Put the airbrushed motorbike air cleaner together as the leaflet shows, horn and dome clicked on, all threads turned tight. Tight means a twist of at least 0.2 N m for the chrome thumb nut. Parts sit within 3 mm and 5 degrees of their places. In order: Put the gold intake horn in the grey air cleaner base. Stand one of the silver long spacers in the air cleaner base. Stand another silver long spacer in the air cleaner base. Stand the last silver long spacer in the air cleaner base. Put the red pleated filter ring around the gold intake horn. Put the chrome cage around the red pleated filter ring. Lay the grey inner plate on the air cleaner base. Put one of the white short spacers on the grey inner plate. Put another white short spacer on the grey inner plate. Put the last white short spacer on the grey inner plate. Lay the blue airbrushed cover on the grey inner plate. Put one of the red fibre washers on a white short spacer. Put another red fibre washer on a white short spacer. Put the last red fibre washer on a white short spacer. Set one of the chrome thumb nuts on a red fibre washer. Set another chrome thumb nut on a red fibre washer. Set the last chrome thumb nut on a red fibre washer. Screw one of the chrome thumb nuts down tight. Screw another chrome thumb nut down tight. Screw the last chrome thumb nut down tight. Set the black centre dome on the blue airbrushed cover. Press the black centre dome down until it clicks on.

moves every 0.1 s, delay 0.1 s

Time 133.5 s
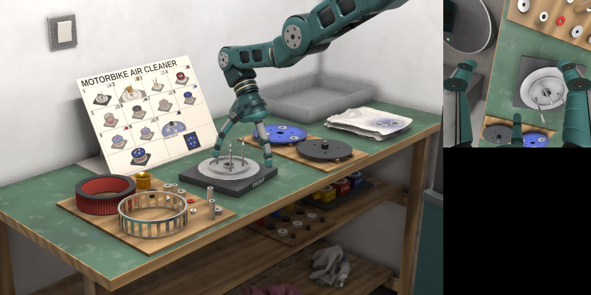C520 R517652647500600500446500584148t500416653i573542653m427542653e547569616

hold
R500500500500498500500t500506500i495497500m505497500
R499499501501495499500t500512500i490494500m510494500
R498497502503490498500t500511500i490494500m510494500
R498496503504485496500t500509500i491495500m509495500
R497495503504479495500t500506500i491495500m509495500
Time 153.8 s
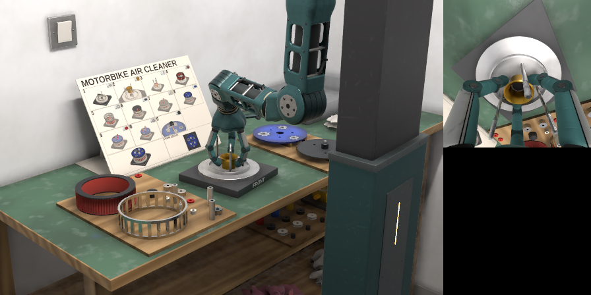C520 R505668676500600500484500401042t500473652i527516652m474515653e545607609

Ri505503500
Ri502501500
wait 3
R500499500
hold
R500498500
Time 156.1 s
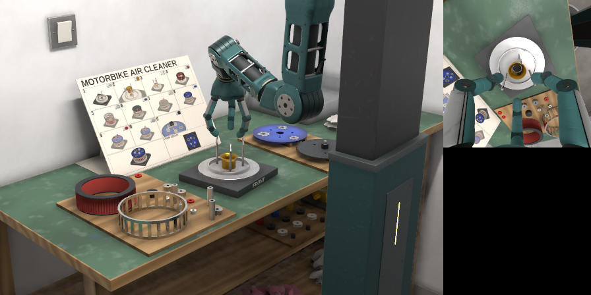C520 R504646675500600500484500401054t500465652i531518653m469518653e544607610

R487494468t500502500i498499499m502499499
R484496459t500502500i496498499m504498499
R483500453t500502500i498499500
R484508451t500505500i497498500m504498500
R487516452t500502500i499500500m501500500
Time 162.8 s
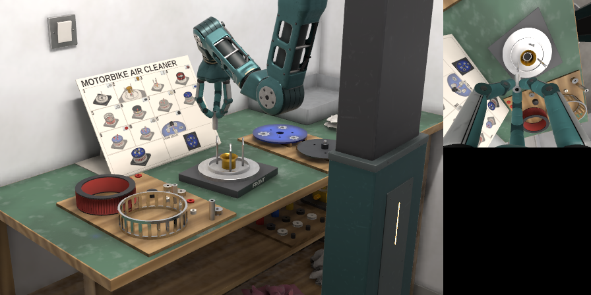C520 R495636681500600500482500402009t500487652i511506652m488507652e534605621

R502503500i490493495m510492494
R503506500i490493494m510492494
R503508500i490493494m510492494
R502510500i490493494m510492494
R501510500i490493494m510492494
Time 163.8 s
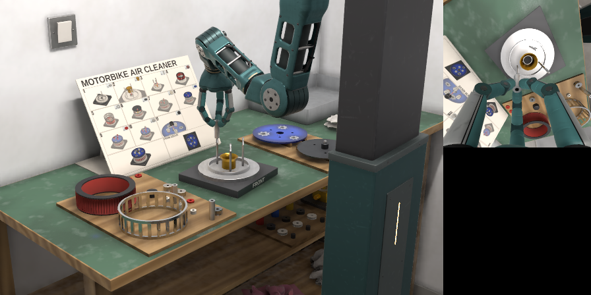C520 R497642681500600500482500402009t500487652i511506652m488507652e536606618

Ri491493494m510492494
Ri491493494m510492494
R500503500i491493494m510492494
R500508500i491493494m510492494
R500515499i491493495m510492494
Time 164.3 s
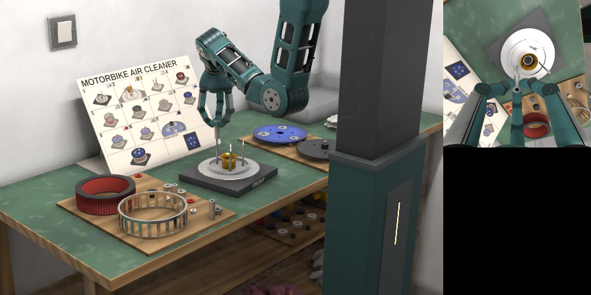C520 R497643681500600500482500402009t500487652i511506652m488507652e536606618

R500521499i491493495m510492494
R500526500t500509495i491493495m510492494
R500528500i491493494m510492494
R500526500i491493494m510492494
R501525500i491493495m510492495
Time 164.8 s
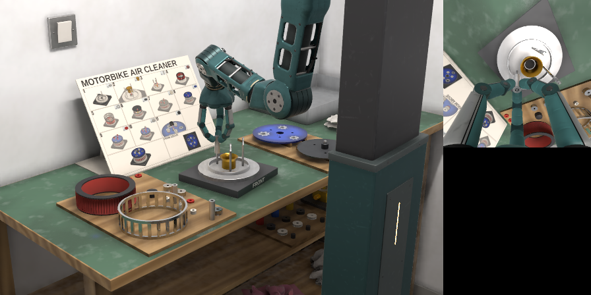C520 R497655681500600500482500402009t500488652i511506652m488507652e538606616

R501519500i491493495m510492494
R500512500i491493495m510492494
R500506500i491493495m510492494
Ri491493495m510492494
Ri491493495m510492494
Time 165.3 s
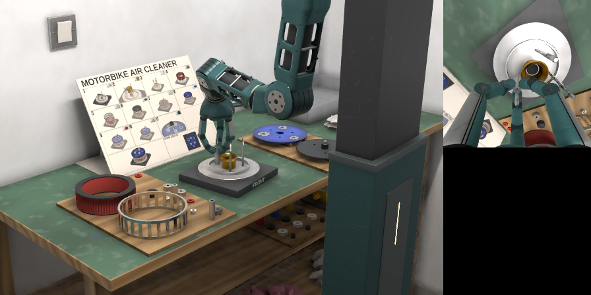C520 R497662681500600500482500402009t500488652i511506652m488507652e539606616

Ri491493495m510492494
Ri491493495m510492494
Rt500504498i495497497m505496497
R500499500t500501500i499500500m501500500
Rt500499500i501500500m499500500
R500498500t500499500i501501500m499501500
R499495500t500498499i502501499m498501499
R499491500t500497500i502501500m498501500
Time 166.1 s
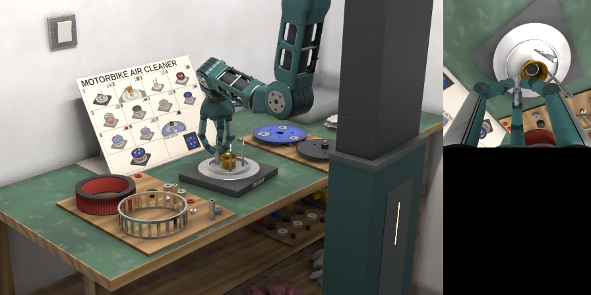C520 R497662681500600500482500402013t500486652i513507653m487508653e539606616

R499483499t500492500i507504500m494504500
R499474497
R495469491
R490470483500501500500
R484478474500503500500
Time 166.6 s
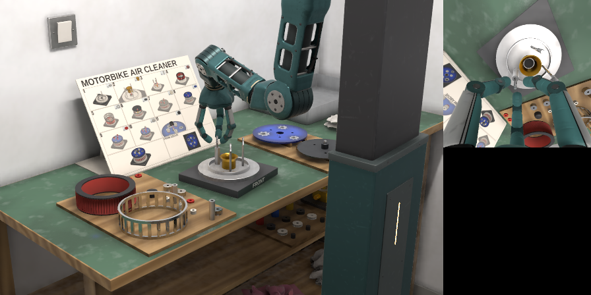C520 R496652680500600500482500402027t500478652i519511652m481511653e538606616

R477489467499504500500
R472500462499504500500
R469507460499504500500
R470511460499504500500
R473514459500504500500
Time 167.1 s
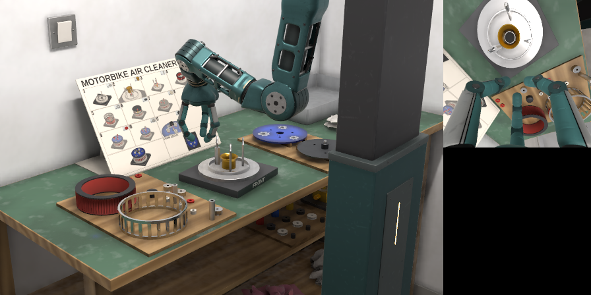C520 R484647663500600500476500403029t500477652i520511652m480512653e535606614

R477517458500504500500
R480519456499504500500
R485519458499504500500
R489518462499504500500
R493515470
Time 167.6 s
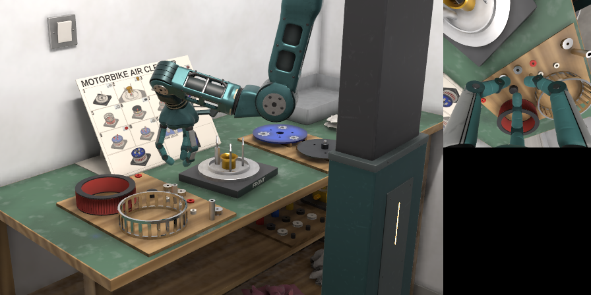C520 R472656641500600501469501405029t500477652i520511652m480512653e531606611

R495510480499502501500
R498506489
hold
R500500499
hold
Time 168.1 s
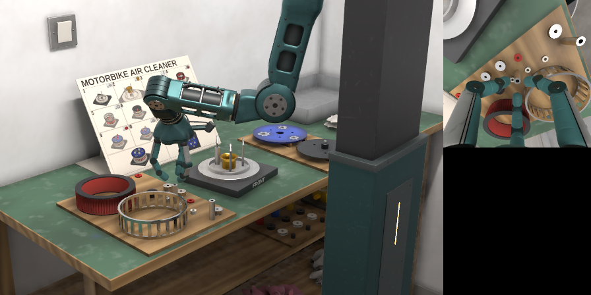C520 R470660631500600500466500406029t500477652i520511652m480512653e530605610

hold
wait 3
R500505500
R500510500
R500515500
R500517500
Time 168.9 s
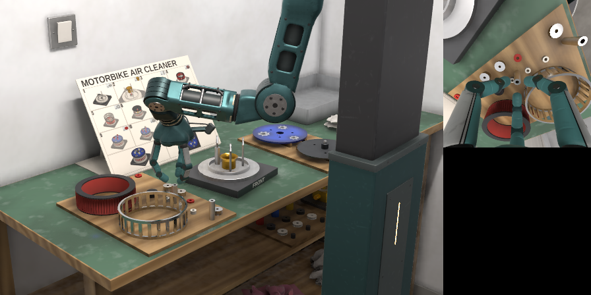C520 R470662631500600500466500406029t500477652i520511652m480512653e530605610

R500514500
R500508500
R500503500
R500501500
hold
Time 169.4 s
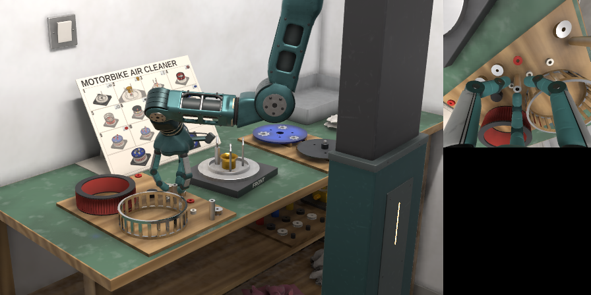C520 R470668631500600500466500406029t500477652i520511652m480512653e530605610

hold
Rt500505500i496498500m505497500
hold
Ri496498500m505497500
Rt500505500i496498500m505497500
Ri496498500m505497500
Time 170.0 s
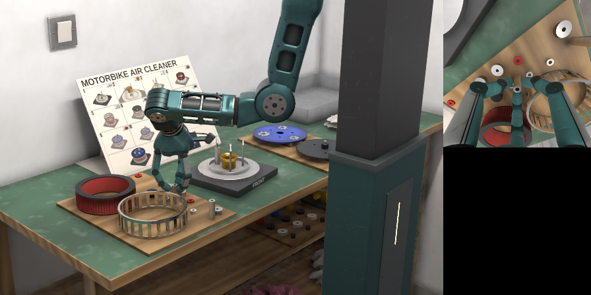C520 R470668631500600500466500406019t500482652i516509652m485509653e530605610

Rt500505500i496498500m505497499
Rt500505500i496497500m505497499
Rt500501500i499499500m502499499
Rt500503498i495497497m506497497
Rt500506496i491495494m510494494
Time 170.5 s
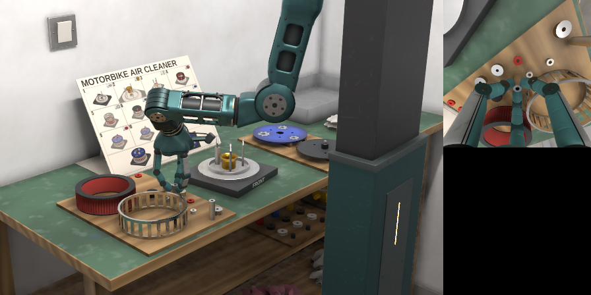C520 R470668631500600500466500406012t500486653i513508653m488507653e530605610

Rt500509495i489494493m512493493
hold
R500499500t500508496i491495495
R500497500
R502491504
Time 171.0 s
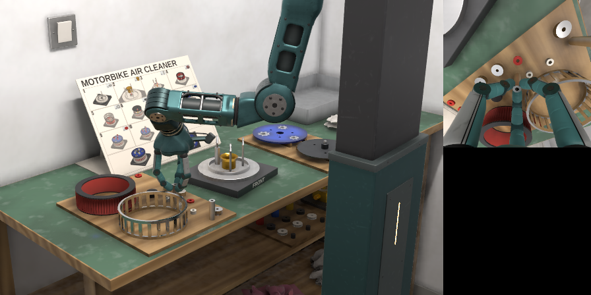C520 R470668631500600500466500406009t500487652i512507652m489506652e530605610

R504485509
R508478518
R513473527
R518471535
R522472539
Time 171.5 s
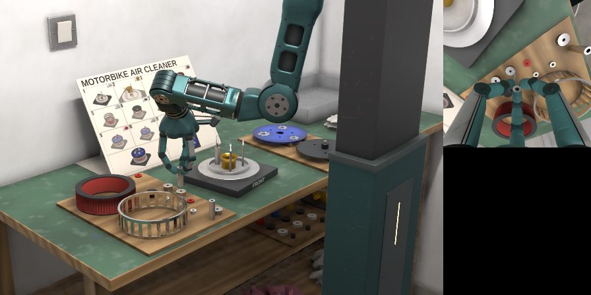C520 R474658640500600500466499406009t500487652i512507652m489506652e532606611

R526474540
R529476540
R532478539501501499500
R535479537
R539481535
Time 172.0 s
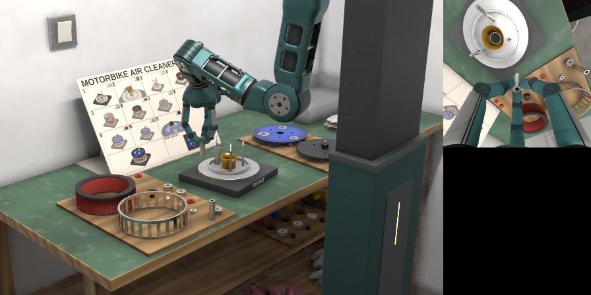C520 R489645660500600500465500406009t500487652i512507652m489506652e537606613

R541483533
R541486528
R537488524
R530491517
R521493511
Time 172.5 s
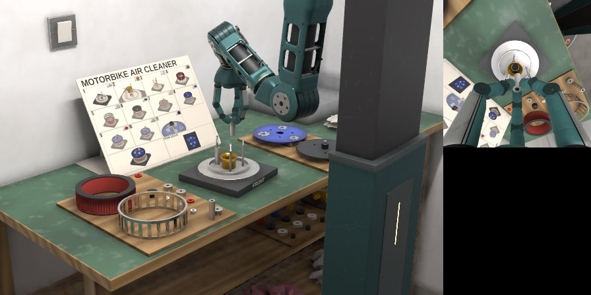C520 R509637675500600500465500406009t500487652i512507652m489506652e541607613

R512496506
hold
R501500500
hold
R500500500
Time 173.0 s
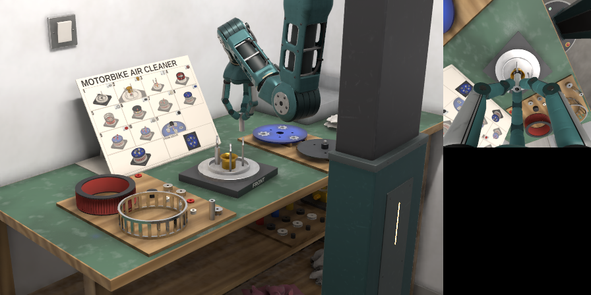C520 R513636677500600500465500406009t500487652i512507652m489506652e542607613

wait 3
R500502500
R501505501m510493494
R502508501m510493494
R502509501m510492494
R501510500m510492494
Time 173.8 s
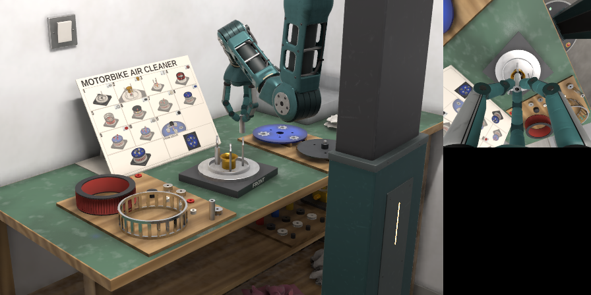C520 R513638678500600500465500406009t500487652i512507652m489506652e543607612

R500510500m510492494
R500508500m510492494
R500506500i492495496m510492494
Ri492495496m510492494
Ri492495496m510492494
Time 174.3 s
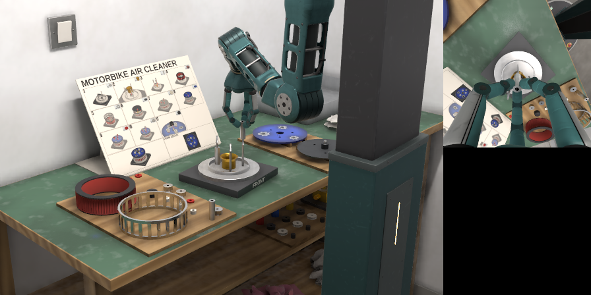C520 R514642678500600500465500406009t500487652i512507652m489506652e544607611

Ri491494496m510492494
Rm510492494
R500501500i491494495m510492494
R500506500i491494495m510492494
R500512500i491494495m510492494
R500519500i492494495m510492494
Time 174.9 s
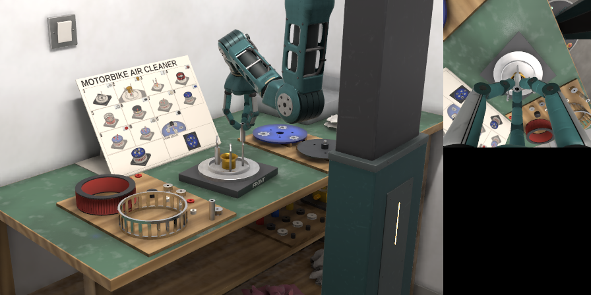C520 R514644678500600500465500406009t500487652i512507652m489506652e544607610

R500524500i492494495m510492494
R500527500i491494495m510492494
R500527500i491494495m510492494
R500525500i491494495m510492494
R500522500i491494495m510492494
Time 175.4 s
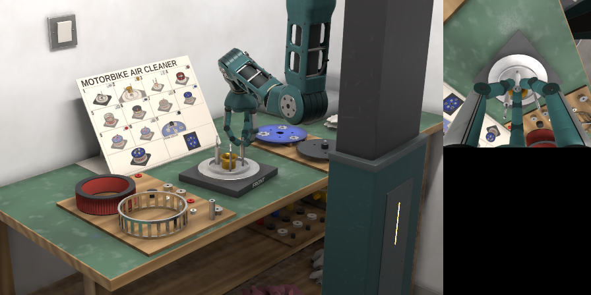C520 R514656678500600500465500406009t500487652i512507652m489506652e546607608

R500516500i491494495m510492494
R500509500i491494495m510492494
Ri491494495m509492494
R500501500t500508496i491494495m509492494
Ri491494495m509492494
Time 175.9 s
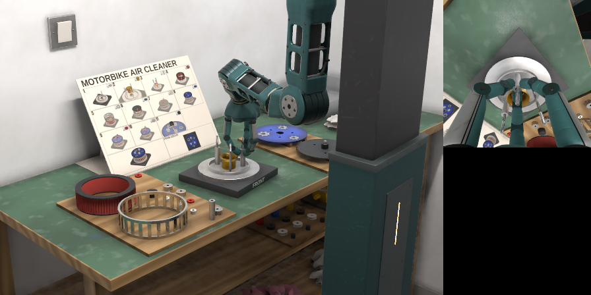C520 R514662678500600500465500406009t500487652i512507652m489506652e546607607

Ri491494495m509492494
Rt500506497i493495497m507494496
R500500500t500502499i498498499m502498499
R500499500t500499500i501500500m499500500
R500499500t500499500i501501500m499501500
R500497500t500498500i502501500m499501500
R500492500t500498500i502501500m498501500
R500486500t500494500i505503500m494503500
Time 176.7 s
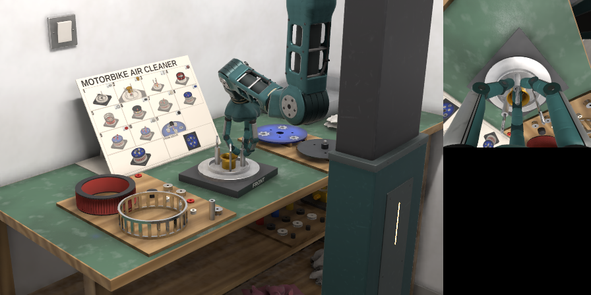C520 R514661678500600500465500406014t500485652i514508652m488507653e546607607

R498478497t500494500i505503500m493504500
R495470494500499500500t500495500
R489468485500497500500
R483471476499496500500
R477480466499494500500t500499500
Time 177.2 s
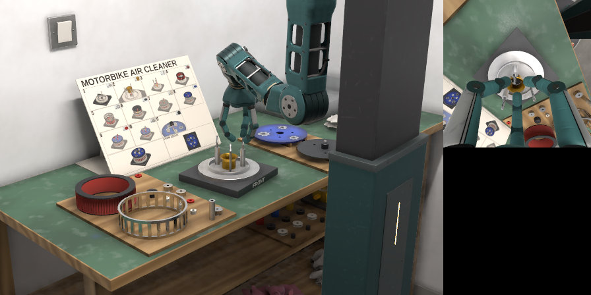C520 R512649675500600501467501406027t500478652i519511652m481511653e546607608

R473489458499493500500
R473498453500493500500
R474504451499492500500
R477510450499492500500
R481514449499492500500
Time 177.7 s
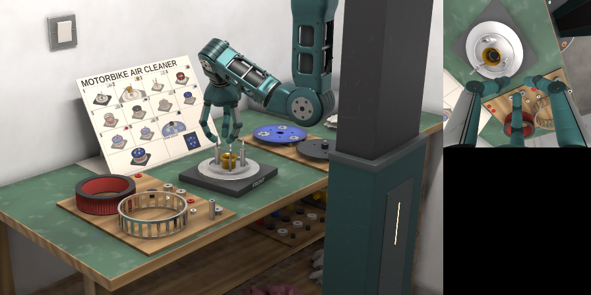C520 R499644654500600501478501402028t500477652i519511652m480511653e550607606

R485517448499492501500
R490519447499492501500
R495520447499492500500
R499521448499493500500
R502520453499493500500
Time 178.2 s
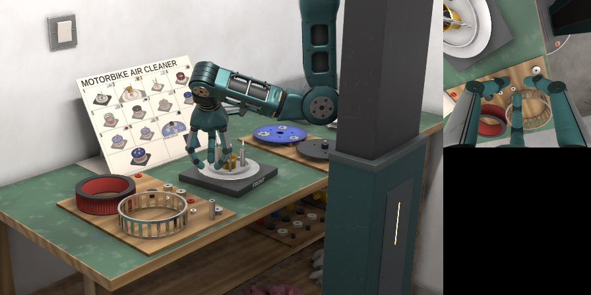C520 R492652627500600501492501400028t500477652i519511652m480511653e556606608

R505517461499494500500
R505513472499496500500
R504509481498497500500
R502505491
R501502497
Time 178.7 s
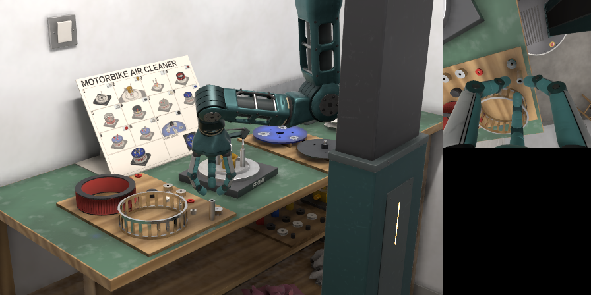C520 R494660609500600501501501400028t500477652i519511652m480511653e557606612

hold
hold
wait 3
R499504500
R499509500
R500515500501500500500
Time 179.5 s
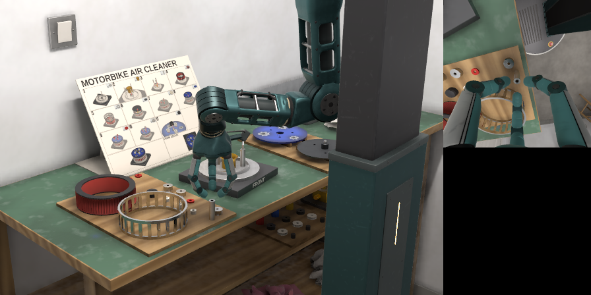C520 R494660608500600500502500400028t500477652i519511652m480511653e557606612

R500517499
R500514499
R499508500
R500503500
R500501500
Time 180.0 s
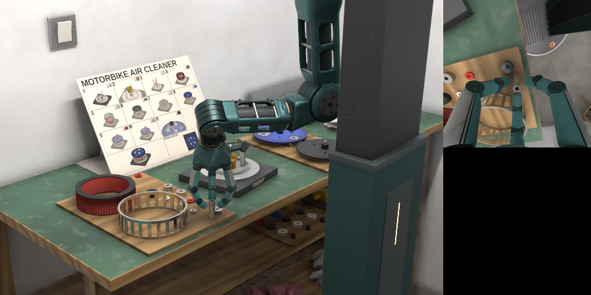C520 R494668608500600501502501400028t500477652i519511652m480511653e556606612

hold
hold
Rt500502500i498499500m503498500
Rt500504500i496498500m505497500
Rt500504500
Rt500504500i496497500m505497500
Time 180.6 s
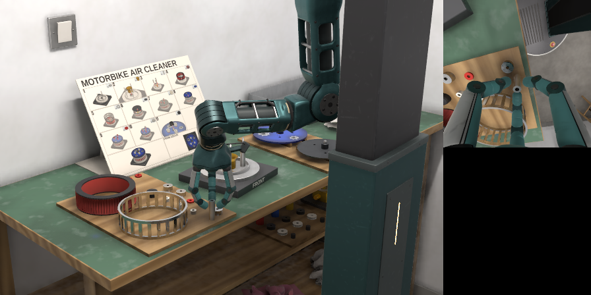C520 R494668608500600500502500400023t500480652i517510653m483510653e556606612

Rt500504500i496497500m505497500
Rt500504500i496497500m505497500
Rt500504500i495497500m505497499
Rt500504500i495497500m505497499
Rt500502499i497498498m504498498
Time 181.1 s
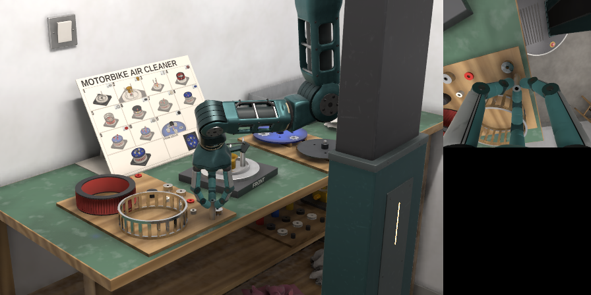C520 R494668608500600500502500400012t500485653i512507653m489506653e556606612

Rt500505497i493496495m508495495
Rt500508495i489494492m512493492
hold
Ri490494495m510494494
R500498500i491495495
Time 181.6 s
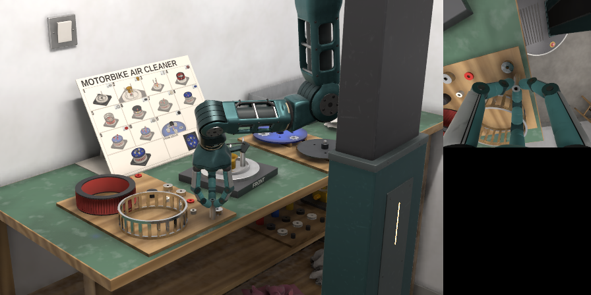C520 R494668608500600500502500400009t500485652i511506651m490505652e556606612

R500495501
R499488506500501500500i491494495
R497482513500503500500
R496477522500504500500
R495473531500505500500
